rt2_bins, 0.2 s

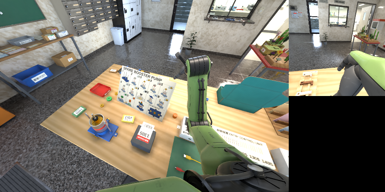R 573 -292 316, 48 18 -86, 53 -84 11, 51, tips 15 2 124, 15 92 126, 6 44 74, -10 40 66. Base. Head -8 48. Camera 128 -12 653, 66 -9 -74, -14 -99 0

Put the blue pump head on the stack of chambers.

0 135 92 123 130 132 103 118 128 128 128 128 128 128 128 128 128 128 128 128 128 128 128 128 128
